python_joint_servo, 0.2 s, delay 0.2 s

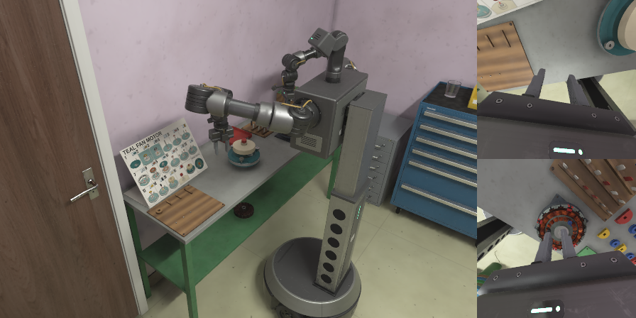R joints 107 53 -119 117 -72 3 -75, 448 -367 185, 0 1 -100, 73 -68 -1, 19. L joints 106 35 -115 119 -70 4 -36, 459 242 194, 0 0 -100, -47 -88 0, 44. Torso joints 805. Base. Camera -483 1387 1121, 49 -67 -55, -81 -59 0
right.servo_j([1.873, 0.927, -2.079, 2.051, -1.251, 0.044, -1.305])
right.gripper.move(0.019)
left.servo_j([1.848, 0.608, -2.014, 2.079, -1.214, 0.062, -0.624])
left.gripper.move(0.044)
torso.move(0.805)
base.move(0.000, 0.000, 0.000)

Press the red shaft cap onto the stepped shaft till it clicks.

finish()
